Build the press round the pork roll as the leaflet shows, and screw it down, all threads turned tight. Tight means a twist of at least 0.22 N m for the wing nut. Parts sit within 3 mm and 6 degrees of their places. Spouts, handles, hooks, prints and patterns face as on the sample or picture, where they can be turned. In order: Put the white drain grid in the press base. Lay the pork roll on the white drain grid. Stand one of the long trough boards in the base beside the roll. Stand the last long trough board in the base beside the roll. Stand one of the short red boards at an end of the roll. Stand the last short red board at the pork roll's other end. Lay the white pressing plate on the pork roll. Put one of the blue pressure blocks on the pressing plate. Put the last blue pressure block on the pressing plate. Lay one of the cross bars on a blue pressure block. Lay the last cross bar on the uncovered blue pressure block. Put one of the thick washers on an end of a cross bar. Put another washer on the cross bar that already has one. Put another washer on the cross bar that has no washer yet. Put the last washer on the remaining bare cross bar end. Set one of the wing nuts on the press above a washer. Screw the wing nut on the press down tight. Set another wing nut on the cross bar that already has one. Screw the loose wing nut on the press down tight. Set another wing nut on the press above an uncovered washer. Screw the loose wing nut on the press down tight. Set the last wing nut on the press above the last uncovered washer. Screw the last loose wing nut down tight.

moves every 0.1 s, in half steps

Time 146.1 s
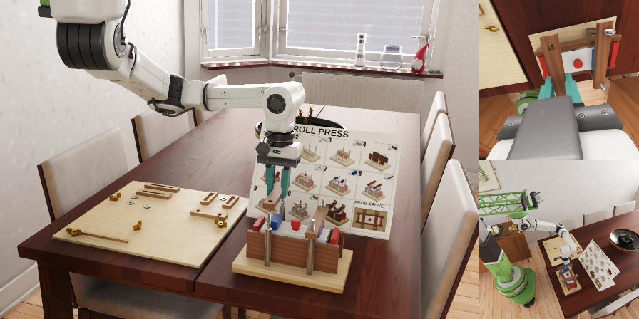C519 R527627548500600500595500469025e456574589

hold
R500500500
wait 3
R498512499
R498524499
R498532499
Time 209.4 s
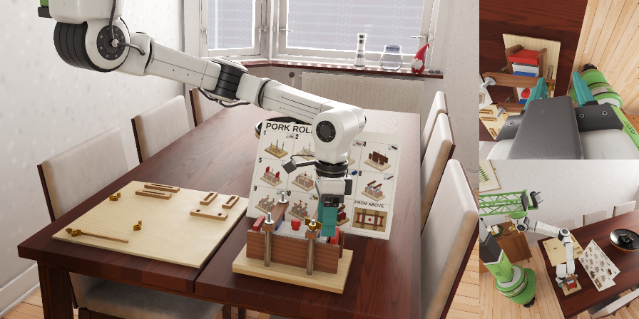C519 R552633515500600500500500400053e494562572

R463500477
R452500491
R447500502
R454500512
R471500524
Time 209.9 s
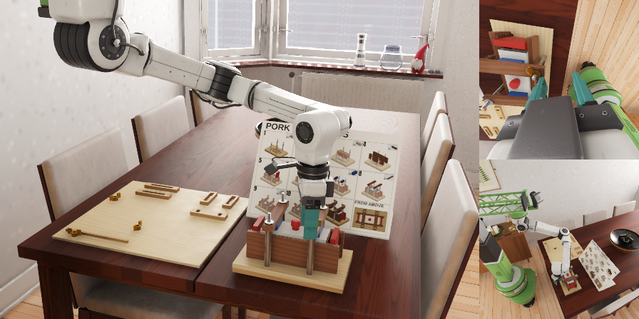C519 R541633513500600500499500400052e489563576

R488500530e479492520
R502500534e486488517
R517500531
R537500522
R550498508
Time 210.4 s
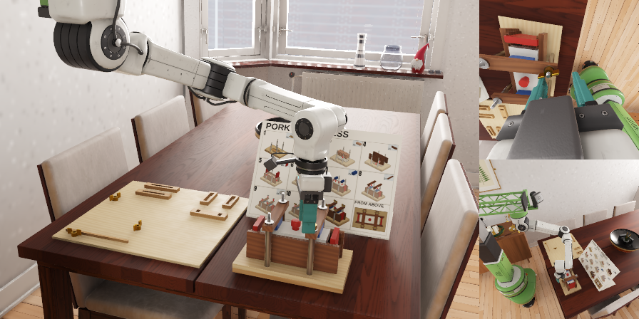C519 R543633520500600500499500400052e487562579

R558498496
R536502499
R489512522
R467512531
R477506518
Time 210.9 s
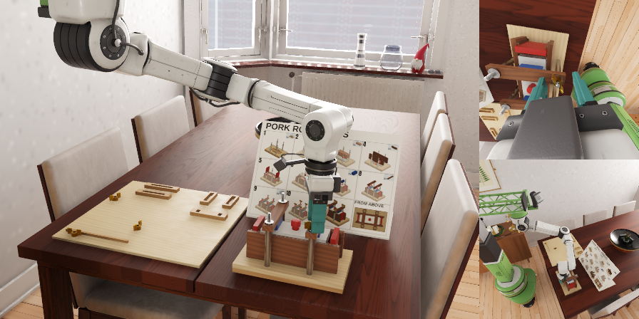C519 R547635524500600500500500400052e487563579

hold
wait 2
R500500500500500500460
R500500500500500500460
R500500500500500500460
hold
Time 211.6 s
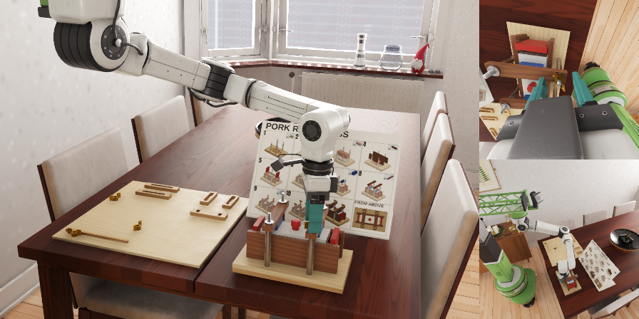C519 R546635524500600500500500400052e486563579

hold
R500498500500500500460
R500498500500500500467
hold
hold
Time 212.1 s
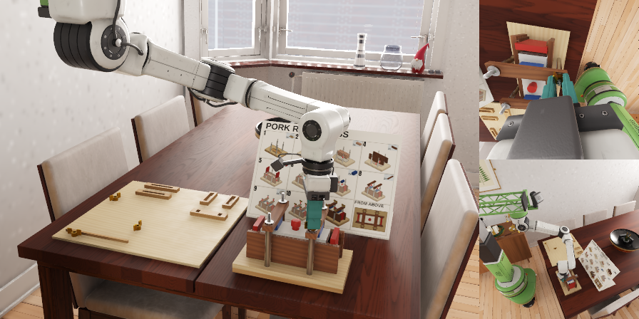C519 R546635524500600500499500400016e486563579

hold
R500500500500518500500e504488501
R500500500500548500500
R500500500500572500500
R498500499500580500500
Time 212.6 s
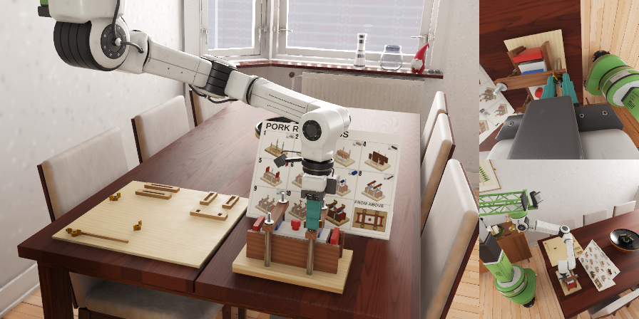C519 R546635524500600500463500407016e487561579

R498500499500570500500e508480502
R500500500500552500500
R500500500500534500500
R500500500500520500500
R500500500500512500500
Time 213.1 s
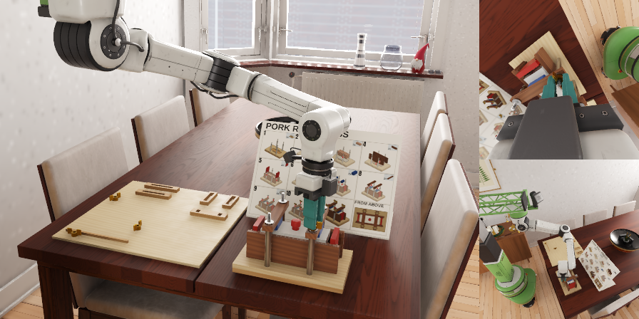C519 R546635524500600500434500425016e488558580

hold
hold
hold
R500500500500504500540
hold
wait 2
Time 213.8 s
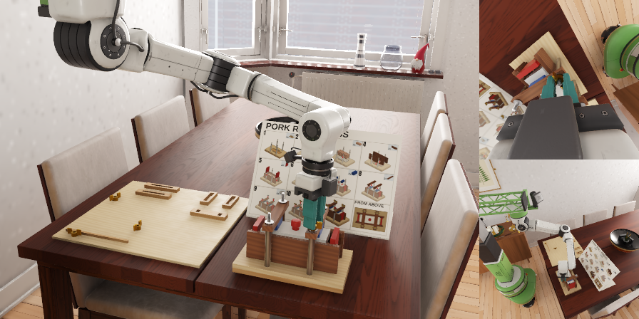C519 R546635524500600500433500426018e488558580

hold
hold
hold
hold
hold
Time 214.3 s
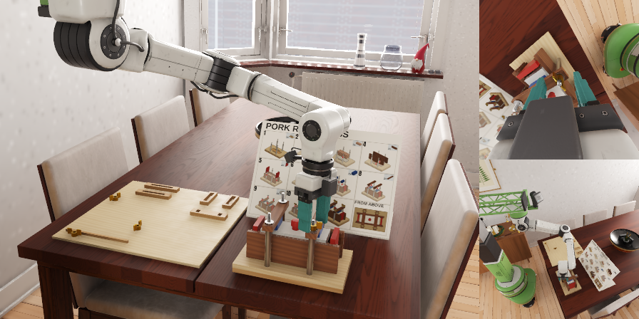C519 R546635524500600500432500427056e488558580

hold
R498490499
R498476499
R498460506
R496444518500498500500
R486444542500496500500e476462530
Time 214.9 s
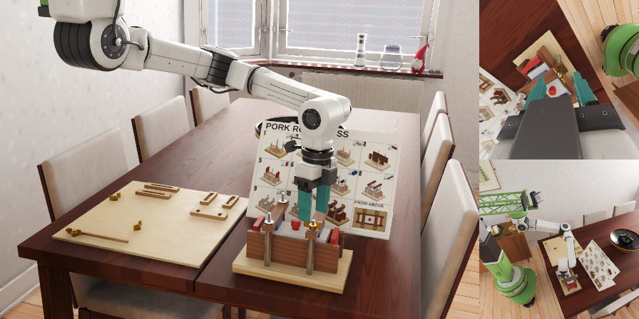C519 R546628526500600500432500427056e487554582

R475456570500494500500
R464476591500492500500
R459494600500492500500
R453506600500492500500e417494542
R447514598500492500500e414496537
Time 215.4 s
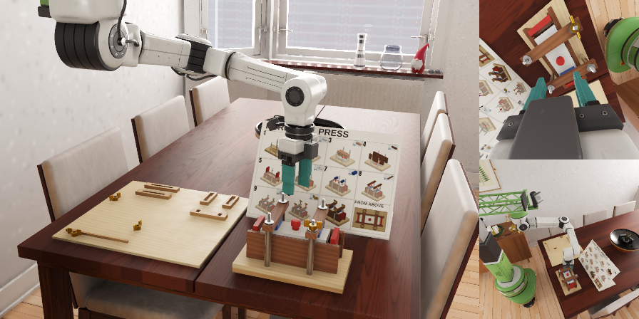C519 R538622546500600500436500423056e469549594

R444520595500492500500e412500532
R439524592500490500500e412504526
R432524585500490500500e409504521
R425524581502490501500e408502517
R421526575502490501500e406504511
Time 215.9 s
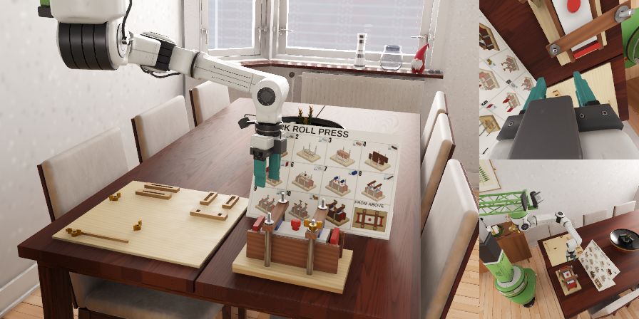C519 R520628572501600500444500417056e444549601

R415528567500490500500e403502506
R409526559500490500500
R405526553499490502500
R402526544499490502500
R398526534500490500500
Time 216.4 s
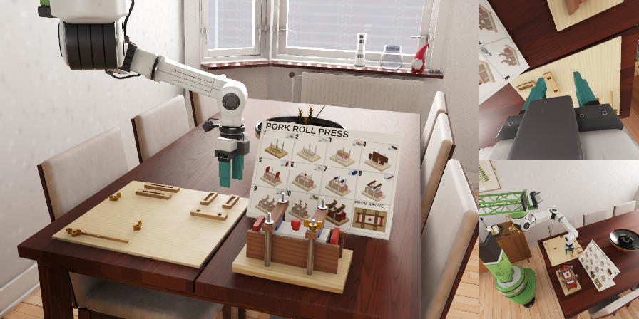C519 R498635587500600500451500413056e418551600

R395526527500490500500e400496478
R391526517500490500500e402492472
R389524510500490500500
R390524502500490500500
R392524496500492500500
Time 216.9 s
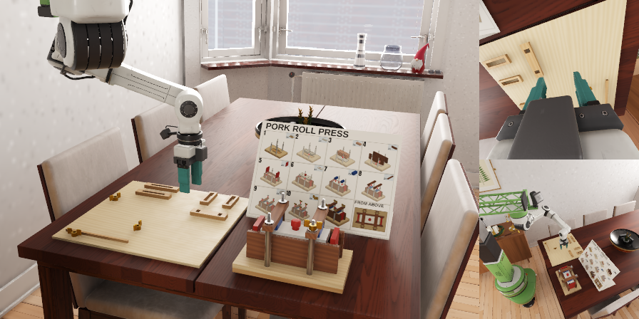C519 R467642592501600500460500408056e391550592

R392522490499492502500
R391522486501492503500e418486448
R393524480500492500500e420484442
R404530479500492500500
R422536481500494500500
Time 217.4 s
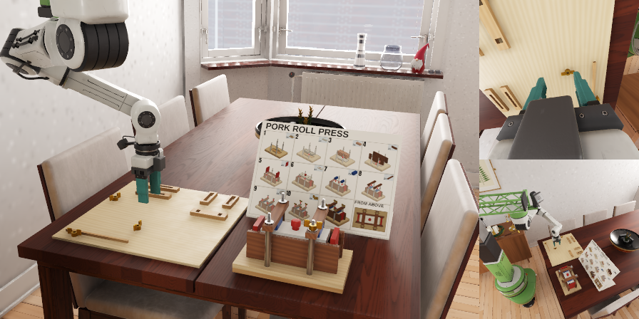C519 R439649588500600500467500406056e369547577

R450540486
R477538493
R494530498
hold
hold
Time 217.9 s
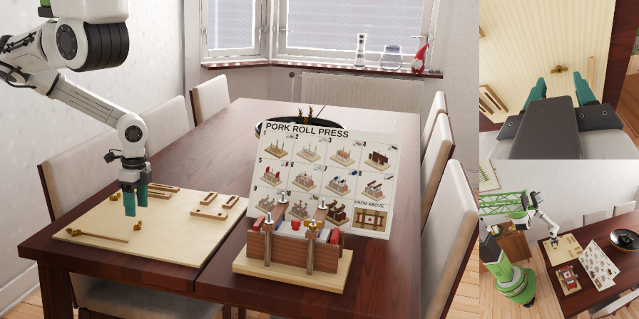C519 R432657586500600500468500405056e366551573

hold
hold
hold
R500512500500498500500
R500526500
R501542498
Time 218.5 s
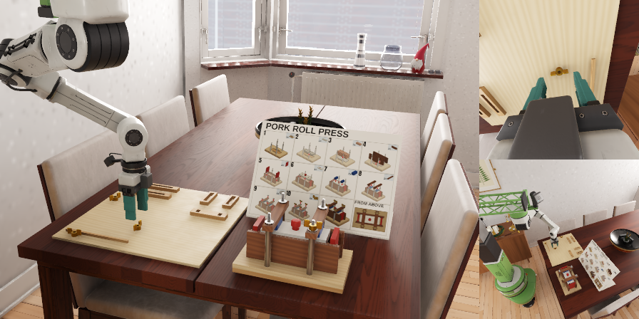C519 R432660586500600500469500405056e366553572

R500548500
R501544498
R500534500
R500518500
hold
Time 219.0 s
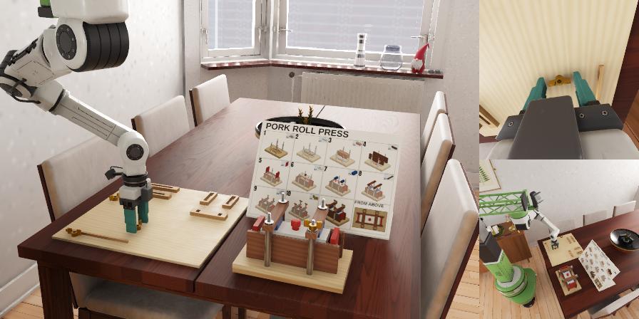C519 R432670586500600500469500405056e369560572

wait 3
R500500500500500500460
R500500500500500500460
R500500500500500500460
R501498498500500500460
R501498498500500500460
R500500500500500500490
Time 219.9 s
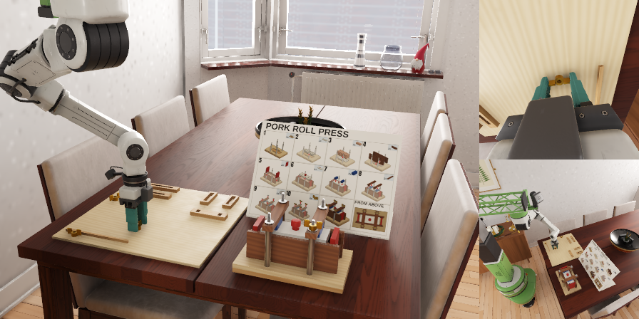C519 R432670586500600500469500405042e368560572

R499492502500500500490
R500478500500500500490
R510464503500496500500
R528454511499490502500
R555452520499482502500
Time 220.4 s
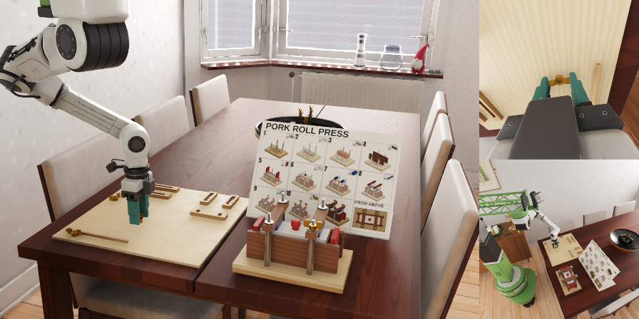C519 R435663587500600500472500404041e369557573

R580456526500472500500
R596462529500466500500
R600466528500464500500
R602468523500462500500e572522542
R601470518501462498500e577516542
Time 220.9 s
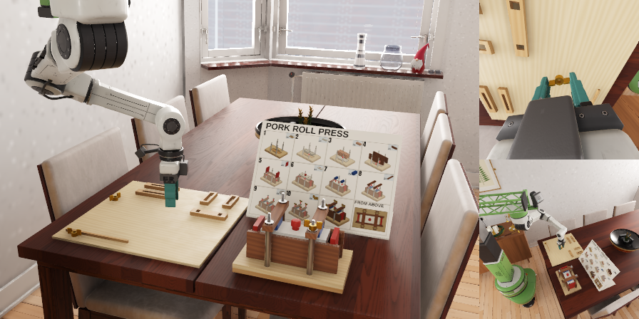C519 R459653594499600500502500400041e384561584

R601468512503462499500e579518536
R601468507502462501500e578518532
R598468502500462500500e581516528
R597468498500462500500e582512527
R595468491501462498500e579510522
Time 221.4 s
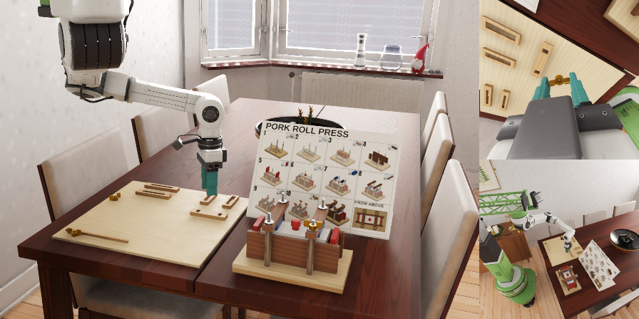C519 R485645596499600500536500407041e405565593

R595468485501462498500
R592468482500462500500
R592468477500462500500
R590468470500462500500
R587468465501462498500e585498504
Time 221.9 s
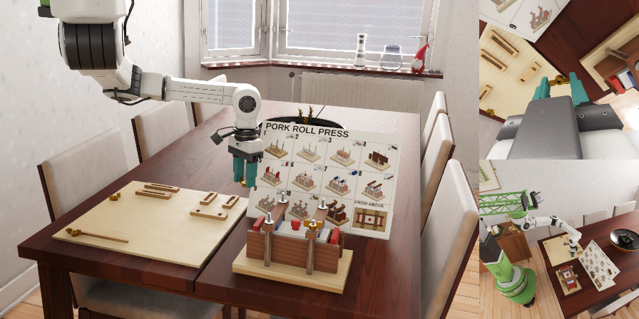C519 R507637591500600500563500422041e428568596

R587468459501462498500
R586468454500462500500
R584468449500462500500
R583468445502462501500e588494487
R581468438501462498500e588490482
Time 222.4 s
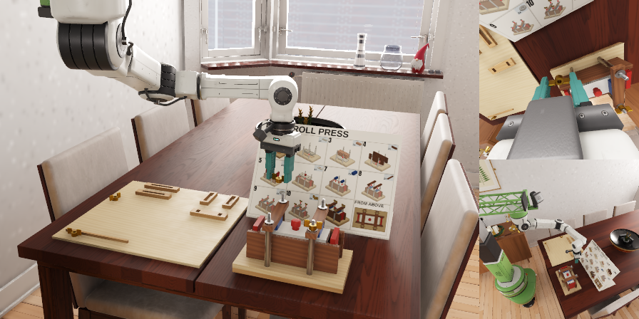C519 R532628578500600500588500452041e451567594

R580468434501462498500
R577470430501462498500
R574474427500464500500
R564484432500468500500e574494467
R550498443500476500500e558496470
